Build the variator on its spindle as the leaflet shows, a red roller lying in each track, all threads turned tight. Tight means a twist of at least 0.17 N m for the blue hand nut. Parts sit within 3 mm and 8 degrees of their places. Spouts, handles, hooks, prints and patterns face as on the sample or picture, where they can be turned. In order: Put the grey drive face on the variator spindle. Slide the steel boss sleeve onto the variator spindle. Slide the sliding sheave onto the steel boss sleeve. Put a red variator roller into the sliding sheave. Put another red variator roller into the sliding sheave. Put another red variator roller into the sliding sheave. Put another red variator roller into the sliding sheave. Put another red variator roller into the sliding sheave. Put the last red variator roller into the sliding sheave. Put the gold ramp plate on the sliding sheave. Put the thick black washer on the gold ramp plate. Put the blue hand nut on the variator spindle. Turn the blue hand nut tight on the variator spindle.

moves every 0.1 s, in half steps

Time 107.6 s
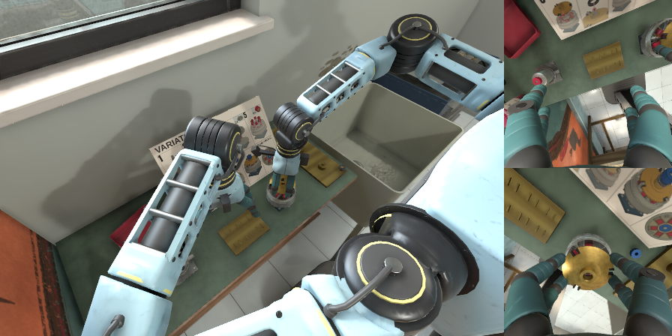C552 R523647353500600500519500598059t519462631i519537631m481538631r481462631e586565388 L485622314500600500595500532112t519567631i519434631m481434631r481566631e470575240

R504524500i504474494m504474494r504527494
R502518499i504474494m504474494r504527494
R502514499i504474494m504474494r504527494
Ri504474494m504474494r504527494
Ri504474494m504474494r504527494
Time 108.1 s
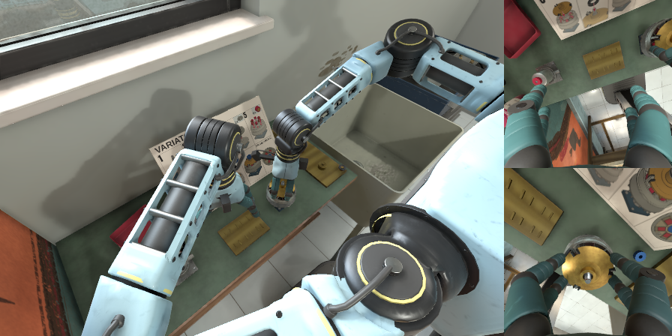C552 R523651353500600500519500598059t519462631i519537631m481538631r481462631e585568387 L485622314500600500595500532112t519567631i519434631m481434631r481566631e470575240

Ri504474494m504474494r504527494
Ri504474494m504474494r504527494
Ri504474494m504474494r504527494
Ri504474494m504474494r504527494
R502498499500504500500i504474494m504474494r504527494
R502500499500514500500i504474494m504474494r504527494
R502500499500522500500i504474494m504474494r504527494
R503500501500526500500i504474494m504474494r504527494
R503500501500522500500i504474494m504474494r504527494
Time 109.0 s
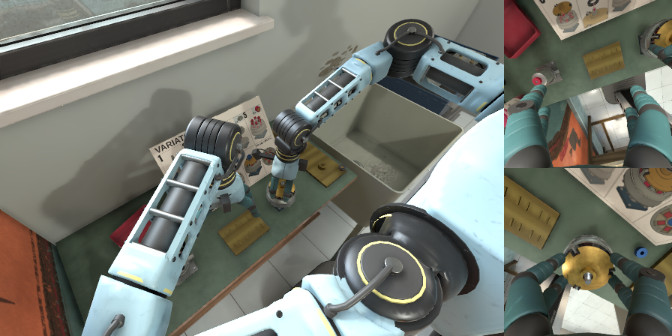C552 R523651353500600500528500596059t519462631i519537631m481538631r481462631e585568387 L485622314500600500595500532112t519567631i519434631m481434631r481566631e470575240

R502500499500514500500i504474494m504474494r504527494
R502500499t499508499i502487498m502487498r502514498
Rt500501500i500501500m500501500r500501500
Rt500498500i500502500m500502500r500498500
Rt500496500i500504500m500503500r500496500
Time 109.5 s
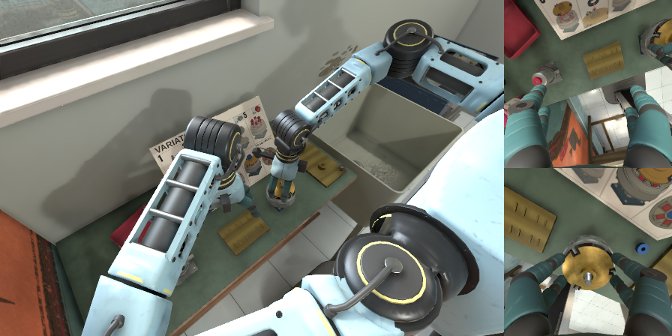C552 R523652353501600500534500594063t519461631i519540631m481540631r481460631e585568387 L485622314500600500595500532112t519567631i519434631m481434631r481566631e470575240

Rt500493500i500506500m500505500r500493500
Ri500506500m500506500
Ri500504500m500504500r500497500
Rt500499500i500501500m500501500
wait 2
R504482500
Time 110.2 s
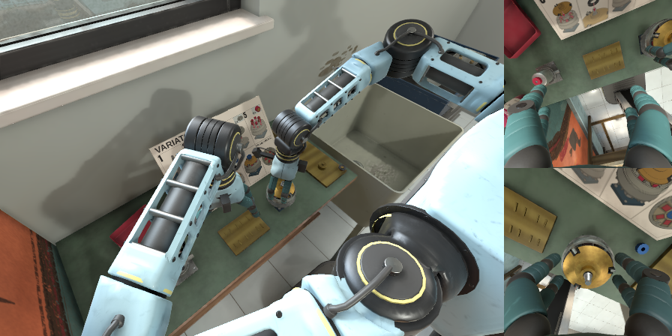C552 R523651353501600500534500594074t519455631i519545631m481545631r481455631e585568387 L485622314500600500595500532112t519567631i519434631m481434631r481566631e470575240

R504462500t500507500i500494500m500494500r500506500
R510442502500498500500t500513500i500488500m500488500r500512500
R519436509500496500500t500513500i500488500m500488500r500512500
R548450522500492500500t500512500i500488500m500488500r500512500e545464526
R577470538500486500500i500488500m500488500r500512500e568468539
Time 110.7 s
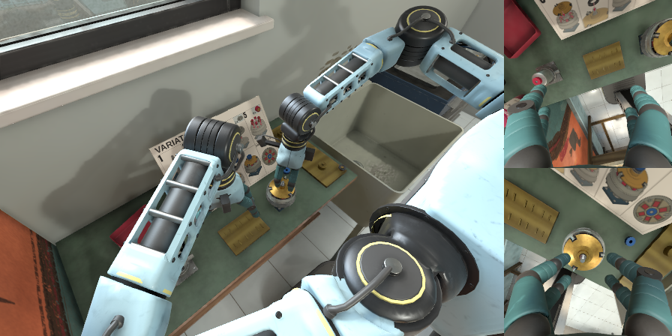C552 R527641355500600500531500595046t519470631i519532631m481532631r481468631e589562390 L485623314500600500595500532112t519567631i519434631m481434631r481566631e470575240

R602492550500480500500t500509499i500486498m500486498r500514498
R619508558500476500500t500504500i500496500m500496500r500504500
R627518561499472498500t500509498i500486496m500486496r500514496
R627522561499470498500t500520493i500471488m500471488r500529488
R627524561499468498500t500499501i500502501m500502501r500498501
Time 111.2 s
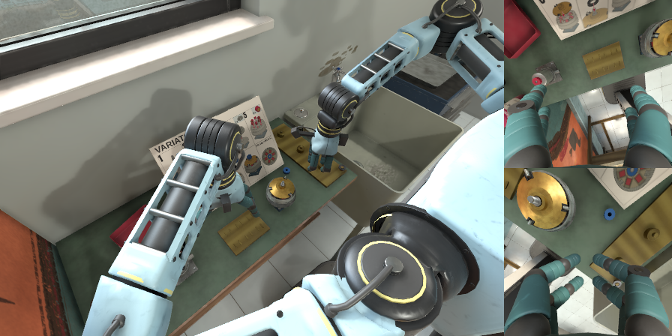C552 R551643368499600500513500599005t519487627i519509626m481508626r481491626e612559400 L485622314500600500595500532112t519567631i519434631m481434631r481566631e470575240

R628524563500468500500e632506519
R628526563500470500500
R626530559500472500500
R614544553501474497500e626542493
R600556545501478497500e611560487
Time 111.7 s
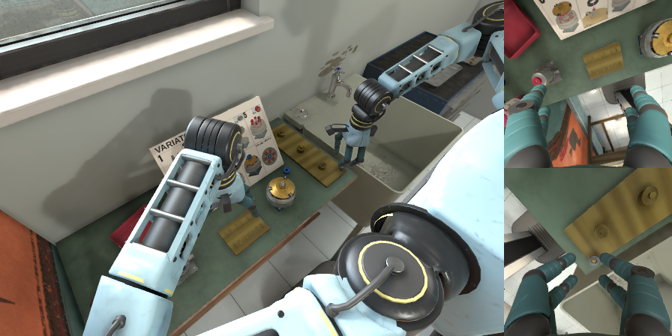C552 R575650380499600499493500600032t519476631i519524631m481524631r481476631e641563402 L486622314500600500595500532112t519567631i519434631m481434631r481566631e470575240

R569562530501484497500e572562489
R538556516
R516536506
R504518500502498499500
hold
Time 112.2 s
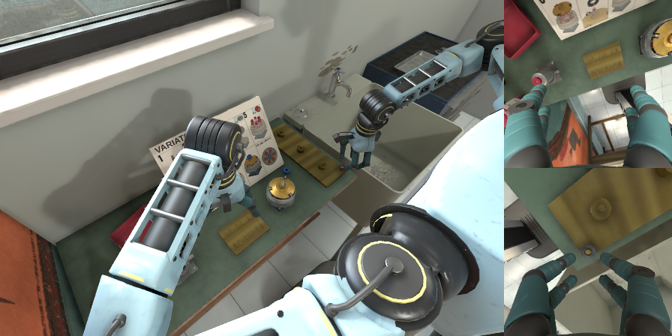C552 R582658383500600500487500599032t519476631i519524631m481524631r481476631e650571401 L485622315500600500595500532112t519567631i519434631m481434631r481566631e470575240

hold
hold
R503510501
R503522501
R503528501
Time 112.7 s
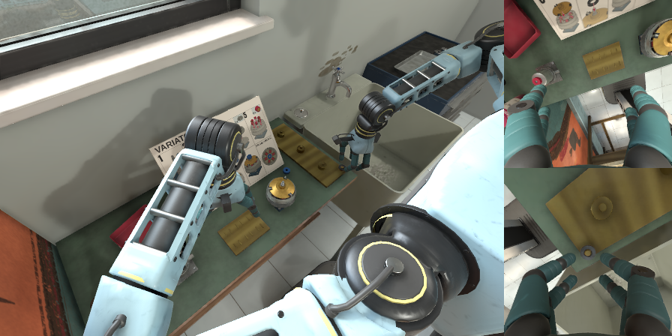C552 R582660383500600500487500599032t519476631i519524631m481524631r481476631e649572401 L486622314500600500595500532112t519567631i519434631m481434631r481566631e470575240

R502528499
R502522499
R502516499500500500500
R502510499
hold
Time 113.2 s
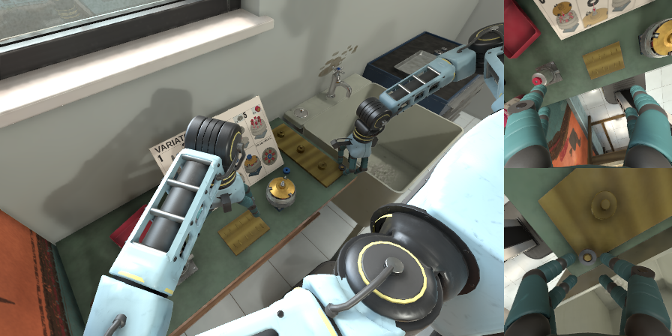C552 R582665383500600500487500599032t519476631i519524631m481524631r481476631e648574401 L486622314500600500595500532112t519567631i519434631m481434631r481566631e470575240

hold
Rt500505500i500495500m500495500r500505500
hold
Rt500505500i500495500m500495500r500505500
Rt500504499i500494498m500494498r500506498
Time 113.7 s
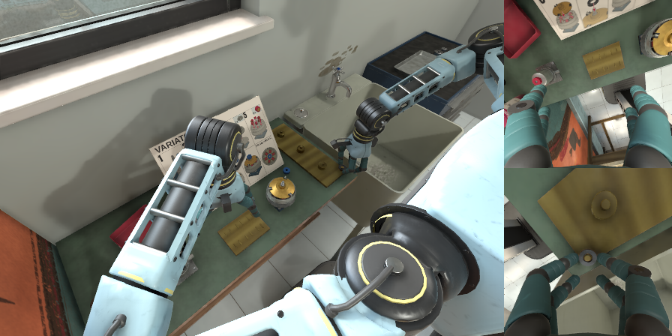C552 R582665383500600500487500599023t519480631i519520631m481520631r481480631e648574401 L486622314500600500595500532112t519567631i519434631m481434631r481566631e470575240

Rt500513495i500480492m500480492r500520492
Rt500520491i500470485m500471485r500529485
Ri500472487m500476488r500524488
Rt500517493i500474488m500487494r500513494
Rt500514495i500477490m500491496r500509496
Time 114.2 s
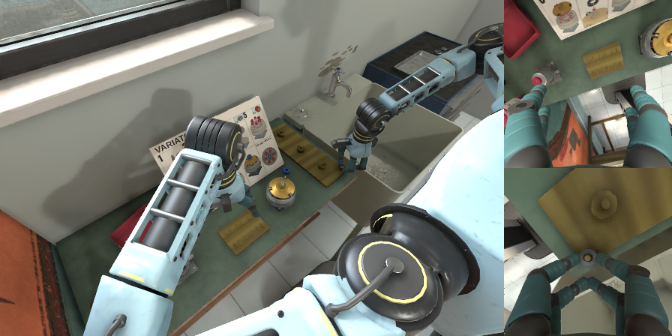C552 R582665383500600500487500599018t519483630i519517630m481505626r481494626e648574401 L486622314500600500595500532112t519567631i519434631m481434631r481566631e470575240

Rt500513496i500479492m500493497r500507497
Rt500511497i500481493m500494498r500506498
Rt500510497i500483494m500496499r500504499
Rt500509498i500486495m500499500r500502500
R502490499t500505498i500491497m500503501r500497501
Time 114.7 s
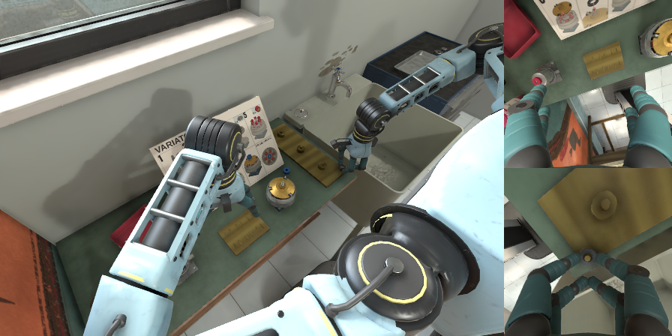C552 R582665383500600500487500599019t519482631i519518631m481507627r481493627e648574401 L486622314500600500595500532112t519567631i519434631m481434631r481566631e470575240

R502474499t500504499i500494498m500505502r500495502
R498450496500496500500t500503499i500495499m500506502r500494502
R490424493500490500500t500503500i500496499m500506502r500494502
R473410484500484500500i500496499
R450408472500480500500t500503499i500495498
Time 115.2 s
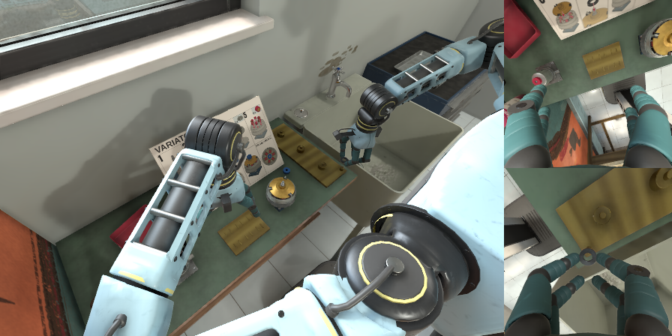C552 R580652382499600500481500598021t519482631i519519631m481513630r481487630e649570401 L486622314500600500595500532112t519567631i519434631m481434631r481566631e470575240

R425422462499476498500i500496499e416458514
R405442451499472498500t500502499m500502500r500498500e386464515
R394462447500470500500t500503499i500495499m500500501r500499500e372470508
R388474443498470501500t500506498i500491497m500496498r500504498
R387478441498470501500t500508497i500487495m500491497r500509497
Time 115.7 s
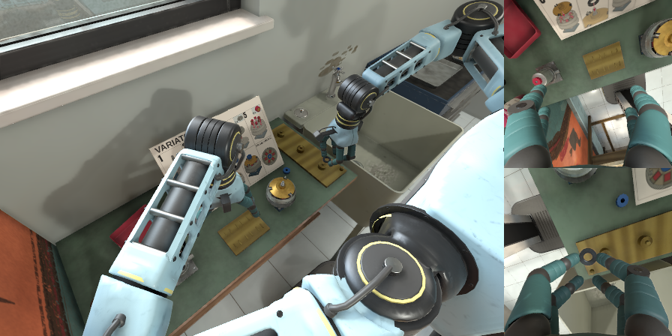C552 R559641372501600500462500592020t519482631i519518631m481513629r481487629e628563403 L485623314500600500595500532112t519567631i519434631m481434631r481566631e470575240

R387480440499470503500
R387480440499470503500
R386482442499472503500t500507498i500489496m500499500r500501500
R391488444499474503500t500505499i500491497m500502501r500498501
R402496448499478503500t500504499i500493498m500504501r500496501
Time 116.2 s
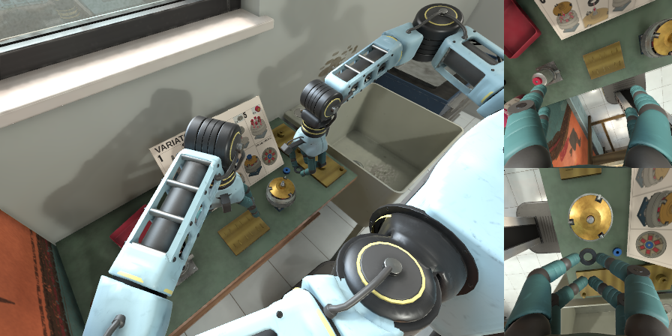C552 R535638360501600500444501583020t519482631i519518631m481508628r481492628e602563397 L485622314500600500595500532112t519567631i519434631m481434631r481566631e470575240

R424508460499484503500t500503500i500494499m500505502r500495502
R452520476501490502500i500496499m500505502r500495502
R477522488
R494516496t500502499i500496499m500503501r500497501
Ri500497499m500503501r500497501
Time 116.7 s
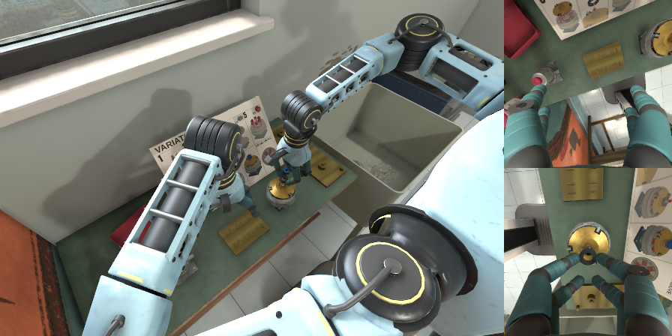C552 R527641356501600500439501579021t519482631i519519631m481513630r481486630e591566392 L485622314500600500595500532112t519567631i519434631m481434631r481566631e470575240

hold
R502500499499500503500i500498499m500502500
Rt500503499i500495498m500499499r500501499
Rt500505499i500492498m500496499r500504499
R503500501t500507498i500488496m500492497r500508497
